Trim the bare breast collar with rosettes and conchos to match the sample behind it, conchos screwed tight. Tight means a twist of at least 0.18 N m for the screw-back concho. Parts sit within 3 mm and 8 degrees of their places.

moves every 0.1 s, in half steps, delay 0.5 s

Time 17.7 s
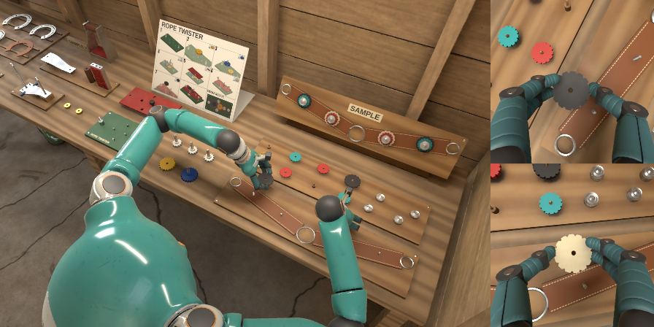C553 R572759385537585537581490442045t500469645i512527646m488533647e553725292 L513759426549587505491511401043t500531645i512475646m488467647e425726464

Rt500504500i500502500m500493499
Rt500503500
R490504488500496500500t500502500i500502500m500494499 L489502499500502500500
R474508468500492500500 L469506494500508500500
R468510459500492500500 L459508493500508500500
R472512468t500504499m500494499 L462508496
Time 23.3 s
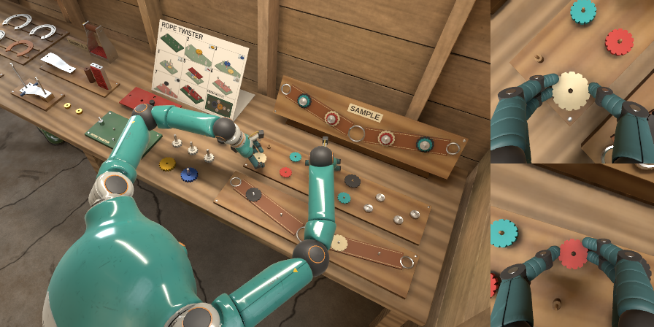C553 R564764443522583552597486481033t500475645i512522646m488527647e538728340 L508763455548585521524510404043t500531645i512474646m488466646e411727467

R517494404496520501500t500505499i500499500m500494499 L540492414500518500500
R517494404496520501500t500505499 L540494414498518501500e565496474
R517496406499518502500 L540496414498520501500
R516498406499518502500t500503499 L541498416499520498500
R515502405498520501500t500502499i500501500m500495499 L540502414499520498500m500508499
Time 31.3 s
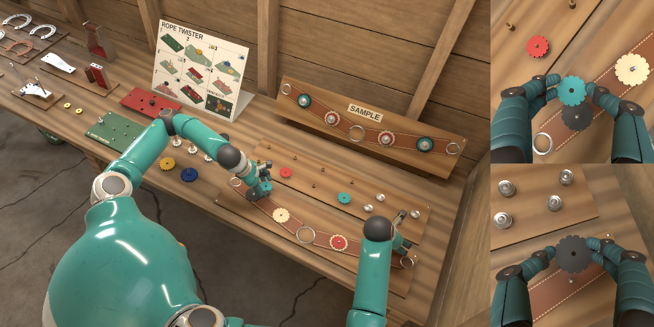C553 R606761370545584530568489428045t500469645i512526646m488534647e553724282 L513760422548586517512513402035t500526645i512476646m488473647e433727461

R471510479 L464512489
R484512488 L480512495
R492512494t500505499m500493499 L491512498t500498500m500503500
R497514497t500502500m500498500 L496512499t500499500m500501500
R500514500t500499500i500501500m500501500 L499512498t500501500i500499500m500499500
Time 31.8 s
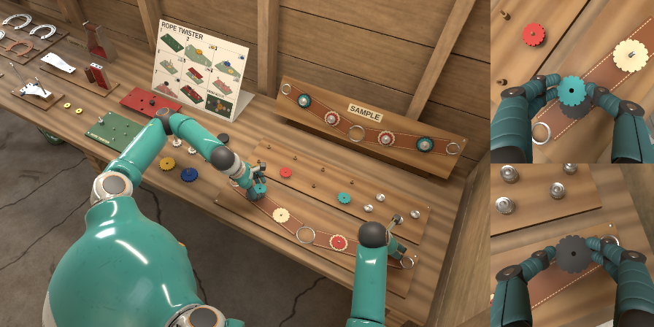C553 R600762366544584531571489431045t500469645i512526646m488534647e552723277 L507762420548586516510513401035t500526645i512476646m488473647e430728462

R500510500t500498500i500502500m500502500 L500508500t500502500i500497500m500498500
Rt500496500i500504500m500503500 Lt500504500i500496500m500497500
Rt500495500i500505500m500504500 Lt500505500i500495500m500495500
Rt500492500i500511501m500507500 Lt500508500i500493500m500494499
R500498500i500510501m500503500 L500500500t500509500i500494500
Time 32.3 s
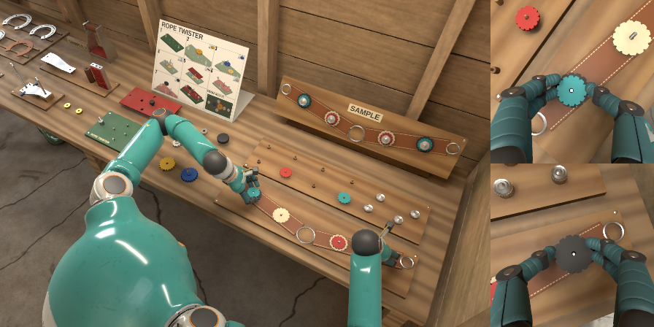C553 R597765363544584532572489431045t500468645i512526646m488534647e551723272 L503765419548586516510513401035t500527645i512476646m488473647e426729463

R501494502i500508501 L500496500t500508500
R501482502 L500484500t500506500i500497500m500499500
R499472504t500505500i500496500m500496500 L502472501t500501500
R493470519502496499500m500495500 L510470507t500498501i500499501
R484474540500490500500m500495500 L519476516t500497500
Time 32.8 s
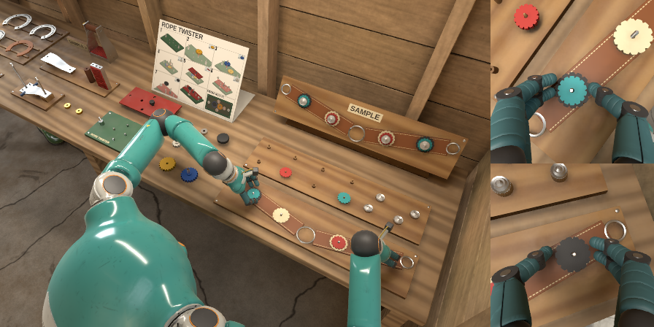C553 R597766363544584532572489431059t500461645i512534646m488540647e551724272 L503766419548586516510513401047t500532645i512469646m488467647e426730463

R476480565500484500500m500498500 L534484526499502498500t500498500
R471488583500480500500t500506499i500495499m500495499 L546486537
R466494588499480498500t500502500i500498500m500498500 L554488543501504498500
R466494588499480498500t500500501i500501500m500499500 L558492546501504498500
R468498588499478498500 L560498546501504498500
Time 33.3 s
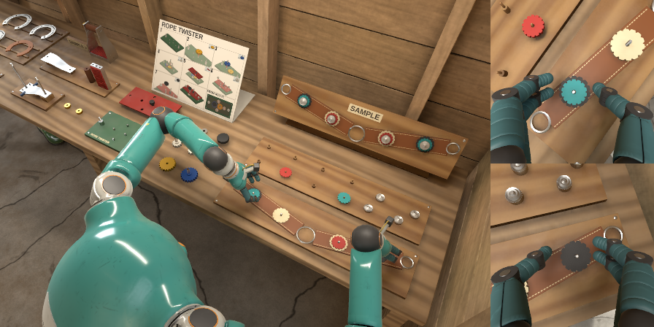C553 R596761366543584533573489433057t500463645i512536647m488537647e551722274 L504760420548586516510513401055t500537645i512466646m488465646e427727463

R469500590501478498500i500502500 L560500546501504496500
R467504590501480498500t500499500 L556502545
R466508586501480498500 L551508540501502498500
R472514570501482498500 L540512531501502498500
R481516551502488499500 L526514520501502498500
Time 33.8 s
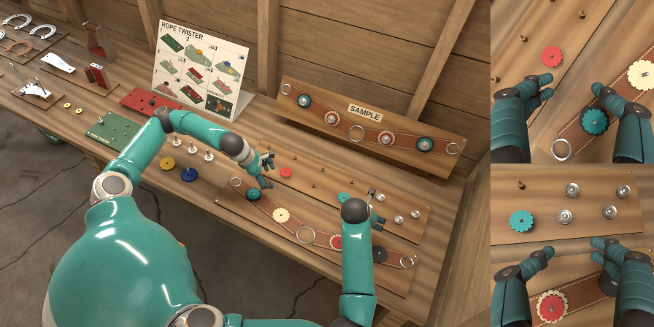C553 R587758389537584540584488447051t500465645i512533646m488534647e553724290 L517757431549586515507513401053t500536645i512466647m488465646e429726463

R489512528502494499500 L511510509
R496504509
L500500500
hold
hold
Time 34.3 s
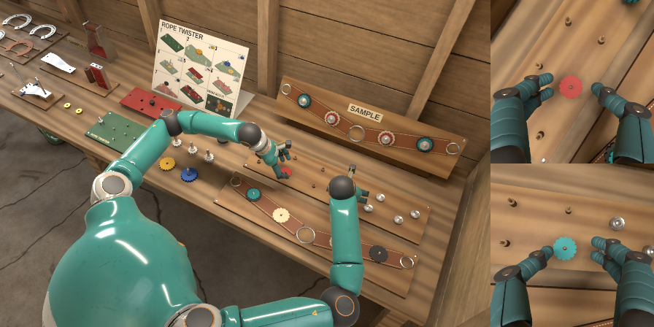C553 R579760410531583546592486463053t500464646i512534646m488534647e552726309 L530759441551585514505513401053t500536645i512466647m488465646e434728461

hold
R500516500 L498516501
R500530500 L498532501
R500534500 L501536502
R500526500t500504500i500496500m500496500 L500528500t500496500i500505499m500504500
R498518501t500511500i500489500m500489500 L500518500t500489500i500511499m500511500
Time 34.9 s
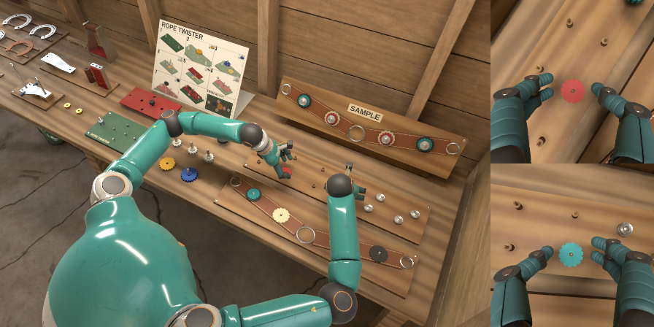C553 R578761413530583547593486465053t500464646i512534646m488534647e551727312 L531760442552584514504514401053t500536645i512466647m488465646e434728460

R498512501t500504499i500497500m500497500 L499512498t500497500i500503500m500502500
R500506500t500503500i500498500m500498500 L500508500498500501500t500493499i500505499m500505499
Rt500501500i500499500m500499500 Lt500493498i500506499m500505499
Rt500505499i500496499m500496499 Lt500493499i500506499
R502500499t500508498i500494499m500493499 L499502502
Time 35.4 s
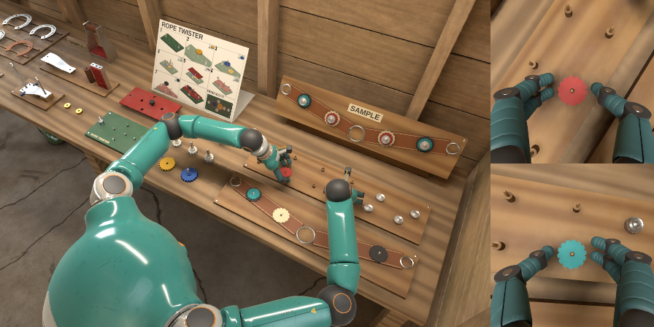C553 R578767413530583547592486465050t500466646i512533647m488533647e551730311 L531767442552584514504514401050t500534645i512468647m488467646e433732460

R502484499i500495499 L501486502t500495500i500503500m500506500
R504466499t500504499i500498500m500495499 L500470500t500495499m500507499
R510462485500504500500t500501500i500501500m500496499 L503464487502504499500t500497499i500501500m500506499
R521470463498510501500 L502472468502508501500t500499500i500499501m500505499
R536478442498516501500 L505478445501516502500
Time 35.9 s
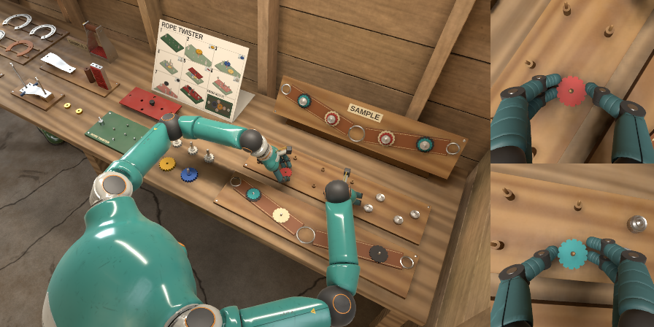C553 R578768413530583547593487465038t500472645i512527646m488528647e551731311 L531767442552584513504513401034t500526644i512477645m488473646e433732460

R547484429499522502500 L507482428499522502500
R549490422499524502500 L507484415499524502500t500497500
R551490422498524501500 L508488409501526502500
R551494422498524501500 L509492406501526502500
R551496422498524501500 L509496406499526502500
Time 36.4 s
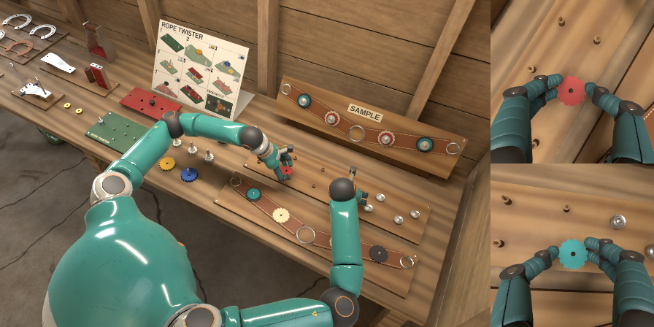C553 R581761408532583545591486460037t500473645i512525646m488528647e552727309 L532761438552585512500514401033t500526645i512478646m488473647e435729460

R549500422498522501500 L508500411498526501500
R548504425498522501500 L507504419499524498500
R539510437500520500500 L506510438499518498500
R530516452499514498500 L505512457500512500500
R516512475499508498500 L502510479
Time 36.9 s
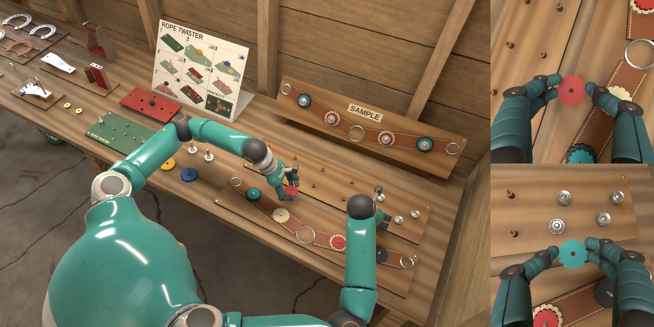C553 R595758386540584536580487441037t500473645i512525646m488528647e553724295 L534758413551586499477513404034t500526646i512477646m488473647e445728455

hold
hold
hold
R479506485500498500500 L475504507498502501500
R460512469 L449510512
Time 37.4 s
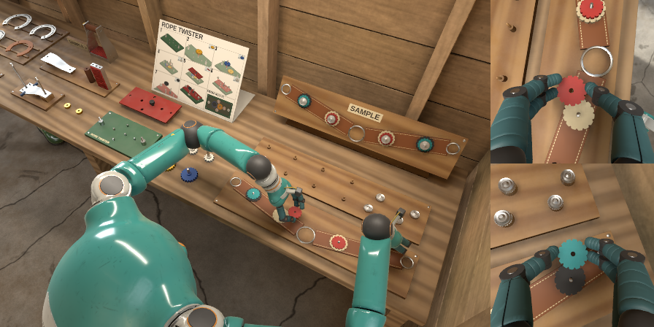C553 R606761369546584528569486429037t500473645i512525646m488528647e553724283 L536760396550586491461513409034t500526646i512478646m488473647e453729449

R460512469 L450512514
R469512479 L465512510
R482514488 L481512505500500500500
R493512496m500497500 L490512503t500498499m500503499
R498512499t500501500m500499500 L496512501t500499500m500501500
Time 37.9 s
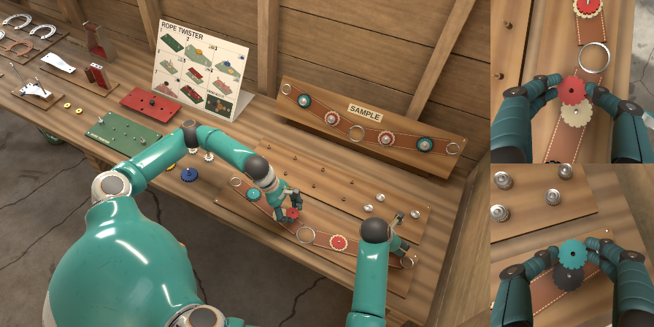C553 R603762367546584528569486429037t500473645i512525646m488528647e553724281 L533761397550586489460512409034t500526646i512478646m488473647e452730449

R498514499t500499500i500501500m500501500 L498512501t500501500i500499500m500499500
Rt500498500i500502500m500502500 L500508500t500502500i500497500m500498500
Rt500496500i500504500m500503500 Lt500504500i500496500m500497500
Rt500495500i500505500m500504500 Lt500505500i500495500m500496500
Rt500492500i500507500m500505499 Lt500507500i500490500m500494500
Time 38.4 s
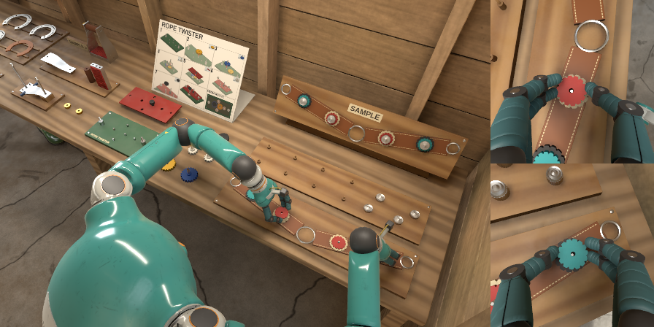C553 R598765363546584529569487429037t500473645i512525646m488528647e551724274 L526764398551586490460513409034t500526646i512478646m488473647e445732454

Rt500492501m500504500 Lm500496500
R502496501i500504501m500502500 L500496500
R501484502t500495500 L500482500
R501472502t500499500 L501470502
R501470504501500502500t500501500 L502470508499492502500
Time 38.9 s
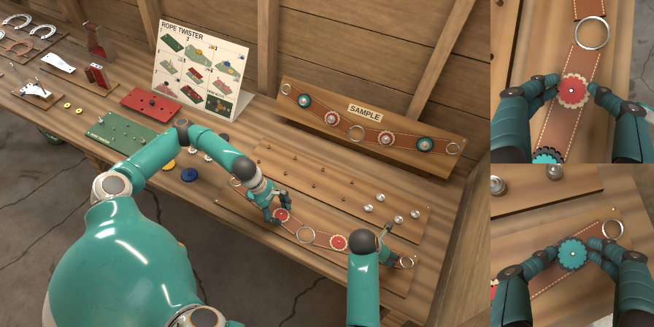C553 R597767363546584529569487429045t500469645i512529646m488532647e551724273 L526765398550586490460513409043t500531646i512473646m488469647e445733454

R505474511502500506500t500503500 L506474515495482505500
R509474525502502508500t500502500 L508476521493474506500
R511472532503502512500 L509478526491468507500
R513472538504502513500 L509480526491466507500
R513474540504504513500 L509484526492468508500
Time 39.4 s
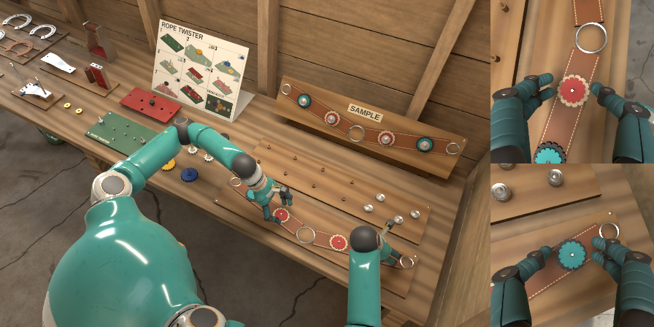C553 R597763363546584529569487429056t500462646i512534647m488534647e551723274 L526761399550586490460512409052t500535646i512466646m488466647e445731454

R512484534503502512500 L508490523493472506500
R506496523503502510500 L507494517495478504500
R503500512 L505498509497488503500
hold
hold
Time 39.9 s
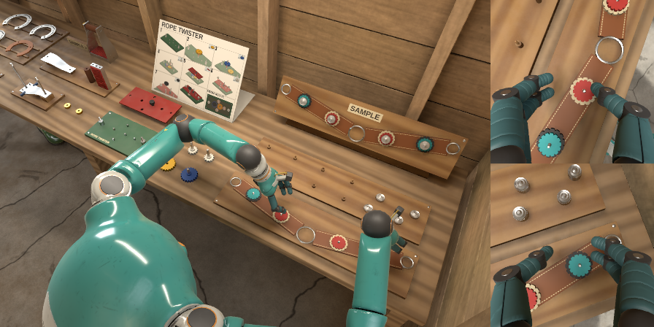C553 R600755371538588530568496427054t500464646i512534647m488534647e553722282 L528755405547588496486504401052t500535646i512466646m488466647e447727453

hold
Lt500502501i500498501m500497501
Lt500512503i500488503m500488503
Lt500525503i500477503m500474503
Lt500533500i500467500m500470500
Lt500530497i500475498m500472497
